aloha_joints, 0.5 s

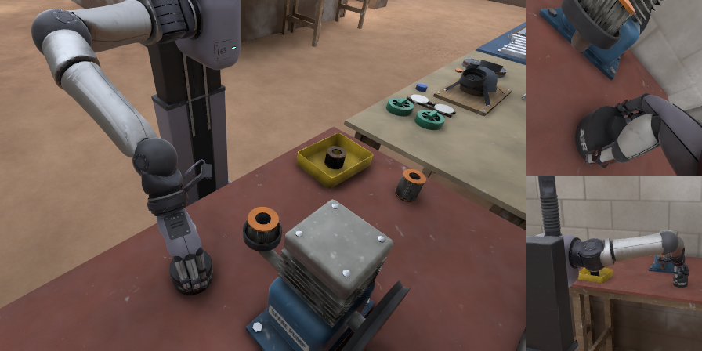R joints 118 70 37 85 76 33 -137, 545 -422 36, 0 0 -100, 96 -28 0, 69, tips 13 1 105, 18 83 106, 3 82 105, -11 80 102. Torso joints 769. Camera 841 -561 532, -52 54 -66, 69 72 5
[2.053, 1.217, 0.644, 1.484, 1.322, 0.573, -2.395, 0.85, 0.013, 0.001, 0.105, 0.018, 0.083, 0.106, 0.003, 0.082, 0.105, -0.011, 0.080, 0.102, 0.769]

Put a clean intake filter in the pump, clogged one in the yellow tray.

[2.258, 1.275, 0.684, 1.532, 1.408, 0.794, -2.530, 0.66, 0.015, 0.046, 0.097, 0.017, 0.058, 0.108, 0.004, 0.065, 0.104, -0.010, 0.076, 0.102, 0.769]
